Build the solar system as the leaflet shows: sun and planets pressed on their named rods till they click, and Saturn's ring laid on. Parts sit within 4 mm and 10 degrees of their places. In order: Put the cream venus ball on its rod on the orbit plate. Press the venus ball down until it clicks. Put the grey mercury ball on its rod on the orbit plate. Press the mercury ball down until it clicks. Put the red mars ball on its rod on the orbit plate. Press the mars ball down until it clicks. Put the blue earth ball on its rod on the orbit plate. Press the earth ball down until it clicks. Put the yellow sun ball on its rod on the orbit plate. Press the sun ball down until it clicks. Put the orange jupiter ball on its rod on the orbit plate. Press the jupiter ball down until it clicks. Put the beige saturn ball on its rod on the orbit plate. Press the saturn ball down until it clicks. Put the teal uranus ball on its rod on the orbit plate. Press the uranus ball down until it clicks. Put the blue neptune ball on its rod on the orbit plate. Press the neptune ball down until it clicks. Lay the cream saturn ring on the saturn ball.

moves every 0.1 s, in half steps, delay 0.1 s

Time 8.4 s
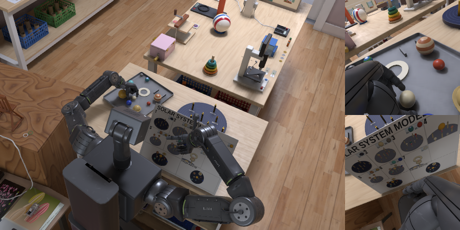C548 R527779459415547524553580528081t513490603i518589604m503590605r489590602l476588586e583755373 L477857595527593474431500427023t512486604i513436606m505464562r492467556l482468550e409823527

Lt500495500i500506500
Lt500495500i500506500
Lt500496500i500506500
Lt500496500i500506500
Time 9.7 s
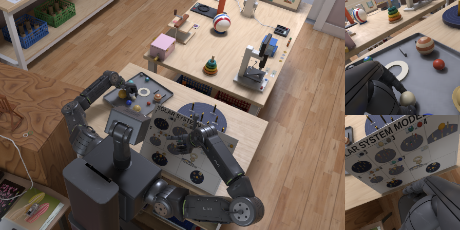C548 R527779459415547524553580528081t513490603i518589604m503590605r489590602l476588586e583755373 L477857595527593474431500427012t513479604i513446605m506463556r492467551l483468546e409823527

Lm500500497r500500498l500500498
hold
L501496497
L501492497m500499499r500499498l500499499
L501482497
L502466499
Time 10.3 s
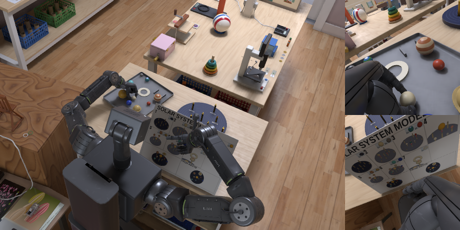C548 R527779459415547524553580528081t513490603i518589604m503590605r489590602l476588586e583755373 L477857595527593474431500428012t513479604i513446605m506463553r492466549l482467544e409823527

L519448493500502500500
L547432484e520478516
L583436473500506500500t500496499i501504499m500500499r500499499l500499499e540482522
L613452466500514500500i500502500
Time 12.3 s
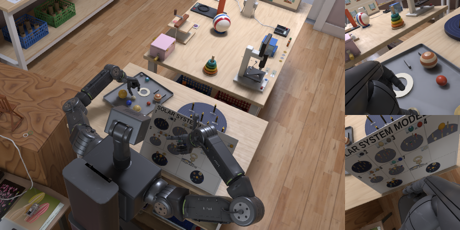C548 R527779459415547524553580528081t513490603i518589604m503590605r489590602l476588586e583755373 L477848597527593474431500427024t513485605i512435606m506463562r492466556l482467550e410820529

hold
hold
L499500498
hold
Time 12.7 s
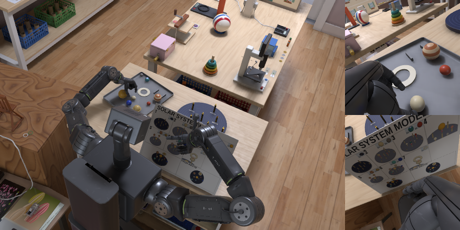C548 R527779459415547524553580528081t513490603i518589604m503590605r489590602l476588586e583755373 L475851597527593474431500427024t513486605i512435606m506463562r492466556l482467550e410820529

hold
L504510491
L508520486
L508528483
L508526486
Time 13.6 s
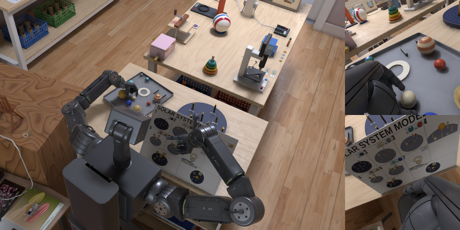C548 R527779459415547524553580528081t513490603i518589604m503590605r489590602l476588586e583755373 L476857595527593474431500428024t513486605i512435606m506463562r492466556l482467550e409823527

hold
Lt500495500i500503500
Lt500493500i500506500
Lt500493500i500506500
Lt500494500i500506500
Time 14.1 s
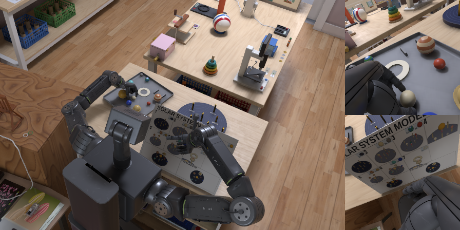C548 R527779459415547524553580528081t513490603i518589604m503590605r489590602l476588586e583755373 L476857595527593474431500428015t513480605i512440606m506463562r492466556l482467550e409823527

Lt500494500i500506500
Li501506500
Lt500496499i501505499r500500499
Lt500494498i501507498m500500498r500500497l501499498
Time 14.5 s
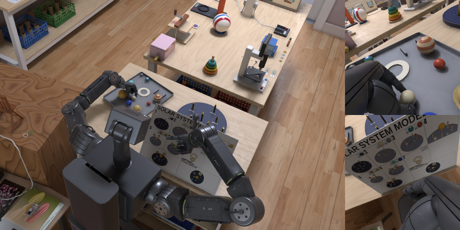C548 R527779459415547524553580528081t513490603i518589604m503590605r489590602l476588586e583755373 L476857595527593474431500428012t513477605i513443606m506463562r492466556l482467550e409823527

Lm500500497
Lt501490498i501509498
Lm500500497r500500498l500500498
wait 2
L501494497t501491498m500500498r500499498l500499499
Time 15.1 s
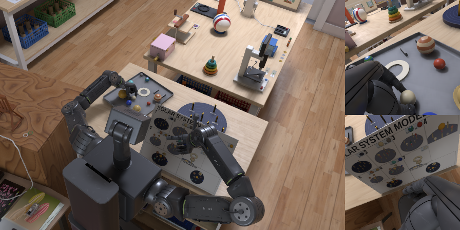C548 R527779459415547524553580528081t513490603i518589604m503590605r489590602l476588586e583755373 L476857595527593474431500428011t513477605i513444606m506463557r492466552l482466546e409823527

L501490497
L501486497
L499482498
hold
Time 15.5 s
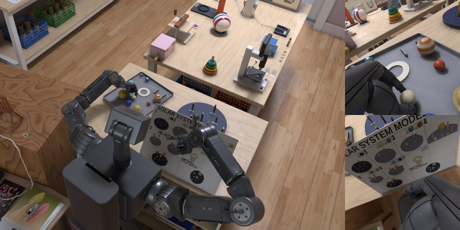C548 R527779459415547524553580528081t513490603i518589604m503590605r489590602l476588586e583755373 L476856595527593474431500427011t513477605i513444606m506463556r492465550l482465545e409822527

hold
hold
hold
L501476497
L506452494
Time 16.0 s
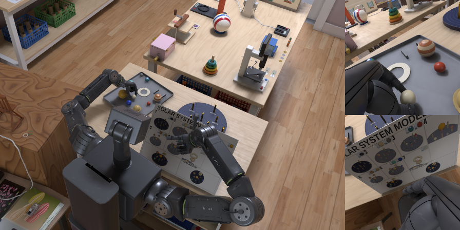C548 R527779459415547524553580528081t513490603i518589604m503590605r489590602l476588586e583755373 L476855595527593474431500427011t513477605i513444606m506463556r492465550l482465545e409822528

L526428481
L551422465
L584444446500504500500
L609480433500506500500e530506509
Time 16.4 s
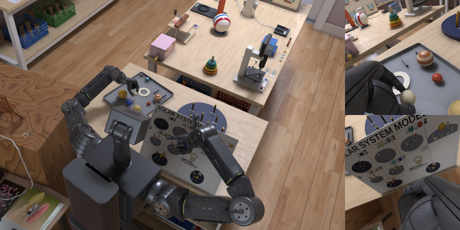C548 R527779459415547524553580528081t513490603i518589604m503590605r489590602l476588586e583754373 L481844592527593474431500427011t513477605i513444606m506463556r492465550l482465545e409819529

L623514424500508500500
L629532423501508497500
L631532426501508497500
L635524428
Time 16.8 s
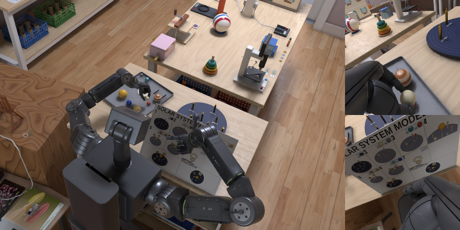C548 R527779459415547524553580528081t513490603i518589604m503590605r489590602l476588586e583755373 L500846580526593473428500430011t513477605i513444606m506463556r492465550l482465545e417823530

L639508435500506500500
L642494440500506500500
L644476446502508499500
L642464452502508499500
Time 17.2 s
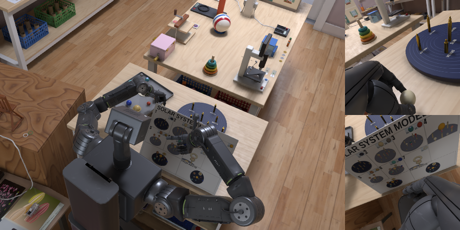C548 R527779459415547524553580528081t513490603i518589604m503590605r489590602l476588586e583755373 L523848570525593472426500433011t513477605i513444606m506463556r492465550l482465545e433826532

L638456457502508499500
L631456464502508499500
L617464468
L599474473
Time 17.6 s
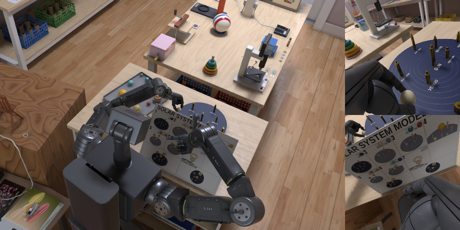C548 R527779459415547524553580528081t513490603i518589604m503590605r489590602l476588586e583755373 L545841564523593471423500437011t513477605i513444606m506463556r492465550l482465545e453822532

L571492481
L545506488
L522512493
hold
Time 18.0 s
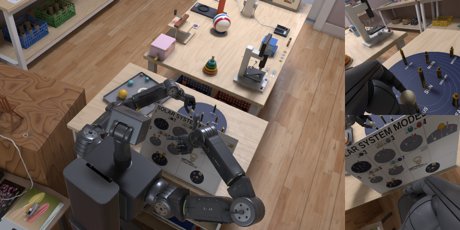C548 R527779458415547524553580528081t513490603i518589604m503590605r489590602l476588586e583755373 L557840560523593471422500437011t513477605i513444606m506463556r492465550l482465545e462820530

hold
hold
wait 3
L496500500
hold
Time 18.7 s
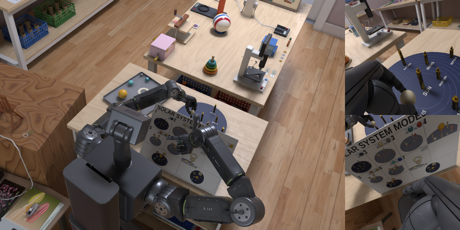C548 R527779458415547524553580528081t513490603i518589604m503590605r489590602l476588586e583755373 L558841560524593472422500437011t513477605i513444606m506463556r492465550l482465545e462821530

hold
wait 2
L499500498
L499504498
L499508498
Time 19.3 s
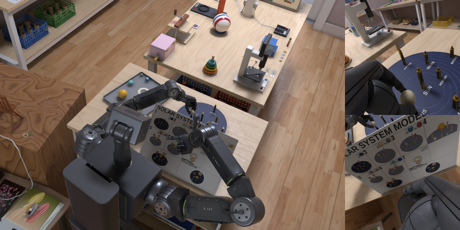C548 R527779458415547524553580528081t513490603i518589604m503590605r489590602l476588586e583755373 L557842560524593472422500437011t513477605i513444606m506463556r492465550l482465545e462821530

L497512499
L497512499
L497510499
hold
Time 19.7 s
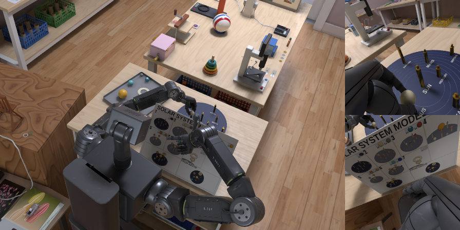C548 R527779458415547524553580528081t513490603i518589604m503590605r489590602l476588586e583755373 L557844560524593472422500437011t513477605i513444606m506463556r492465550l482465545e462822530

hold
hold
hold
Lt501493499i500507499
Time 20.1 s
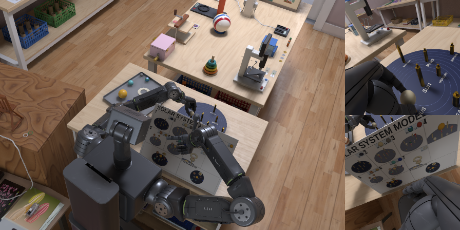C548 R527779458415547524553580528081t513490603i518589604m503590605r489590602l476588586e583755373 L557844560524593472422500437011t513477605i513444606m506463556r492465550l482465545e462822530

Lt500498500i500502500
Lt500501500i500499500
Lt500501500
Lt500502500i500498500
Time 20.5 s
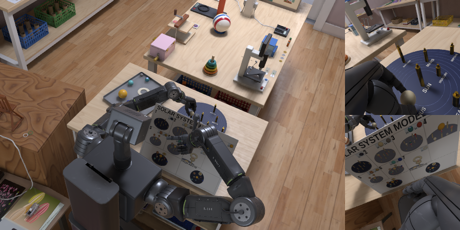C548 R527779458415547524553580528081t513490603i518589604m503590605r489590602l476588586e583755373 L557844560524593472422500437013t513479605i512442606m506463556r492465550l482465545e462822529

Lt500502500i500498500
Lt500505499i500495499m500500501r500500501l500500501
Lt500504499i500497499m500500504r500501502
Lt500502499m500500505r500502503
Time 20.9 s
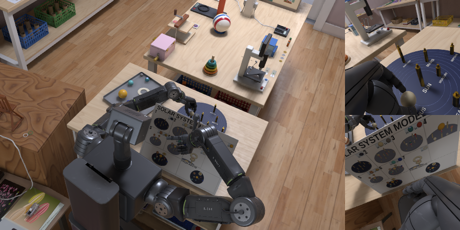C548 R527779458415547524553580528081t513490603i518589604m503590605r489590602l476588586e583755373 L557844560524593472422500437019t513482605i512438605m506463557r492465551l482465546e462822529

Li500501500m499500504l500500501
Lm499500503r500500502l500500501
L497490499r500499502l500501503
L496480498t500497500i500503500r500500502l500502503e499486506
L498468497t500495500i500505500
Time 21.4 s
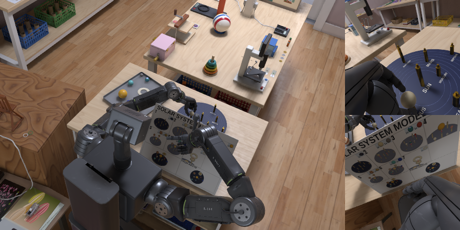C548 R527779458415547524553580528081t513490603i518589604m503590605r489590602l476588586e583755373 L557844560524593472422500437019t513482604i512439605m505464562r492466554l482466548e462821530

L498466497i500505500
L500472496t500496500i500505500
L499480498t500496500i500505500
Li501505500
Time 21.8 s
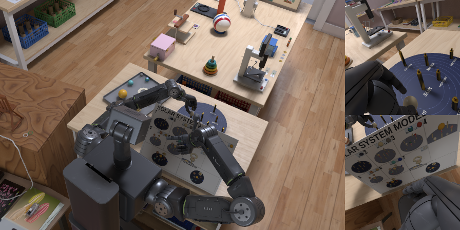C548 R527779458415547524553580528081t513490603i518589604m503590605r489590602l476588586e583755373 L557839560524593472422500437011t513477604i513444605m505464562r492467555l482467550e462819531

Lt500497500i501506500
L499500498t500496500i501505500
Li500505500
L499504498t500496500i500505500
